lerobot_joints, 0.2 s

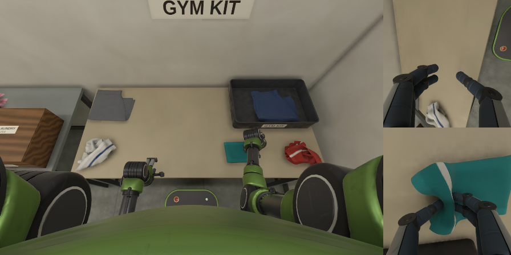R joints 15 -1 74 -39 -68 -91, 414 -366 46, 0 6 -100, 0 100 6, 12, tips 0 -13 143, 12 17 145, -12 16 145. L joints -2 -37 120 3 -88 -1, 290 200 161, 57 -7 -82, -82 1 -57, 34, tips 0 26 145, 12 -25 147, -12 -24 147. Torso joints 844. Base. Head 0 64. Camera 94 -1 1028, 44 0 -90, 0 -100 0
{"right_j1.pos": 14.6, "right_j2.pos": -1.4, "right_j3.pos": 74.4, "right_j4.pos": -38.8, "right_j5.pos": -67.8, "right_j6.pos": -90.9, "right_grip.pos": 10, "right_thumb_x.pos": 0.0, "right_thumb_y.pos": -12.9, "right_thumb_z.pos": 142.5, "right_index_x.pos": 11.5, "right_index_y.pos": 16.8, "right_index_z.pos": 145.1, "right_middle_x.pos": -11.5, "right_middle_y.pos": 16.2, "right_middle_z.pos": 145.3, "left_j1.pos": -1.9, "left_j2.pos": -37.1, "left_j3.pos": 120.0, "left_j4.pos": 3.1, "left_j5.pos": -87.8, "left_j6.pos": -1.1, "left_grip.pos": 27, "left_thumb_x.pos": 0.0, "left_thumb_y.pos": 26.1, "left_thumb_z.pos": 145.5, "left_index_x.pos": 11.5, "left_index_y.pos": -25.0, "left_index_z.pos": 146.6, "left_middle_x.pos": -11.5, "left_middle_y.pos": -24.4, "left_middle_z.pos": 146.7, "t1.pos": 843.6, "forward.pos": 0.0, "left.pos": 0.0, "turn_left.pos": 0.0, "pan.pos": -0.1, "tilt.pos": 64.0}

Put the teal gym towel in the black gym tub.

{"right_j1.pos": 16.0, "right_j2.pos": -2.9, "right_j3.pos": 81.4, "right_j4.pos": -33.3, "right_j5.pos": -72.5, "right_j6.pos": -95.2, "right_grip.pos": 0, "right_thumb_x.pos": 0.0, "right_thumb_y.pos": 11.7, "right_thumb_z.pos": 128.8, "right_index_x.pos": 11.5, "right_index_y.pos": -5.7, "right_index_z.pos": 135.2, "right_middle_x.pos": -11.5, "right_middle_y.pos": -7.1, "right_middle_z.pos": 135.2, "left_j1.pos": -1.9, "left_j2.pos": -37.1, "left_j3.pos": 119.9, "left_j4.pos": 3.1, "left_j5.pos": -87.8, "left_j6.pos": -1.1, "left_grip.pos": 26, "left_thumb_x.pos": 0.0, "left_thumb_y.pos": 26.3, "left_thumb_z.pos": 145.6, "left_index_x.pos": 11.5, "left_index_y.pos": -25.4, "left_index_z.pos": 146.4, "left_middle_x.pos": -11.5, "left_middle_y.pos": -24.3, "left_middle_z.pos": 146.8, "t1.pos": 843.6, "forward.pos": 0.0, "left.pos": 0.0, "turn_left.pos": 0.0, "pan.pos": -0.1, "tilt.pos": 64.0}
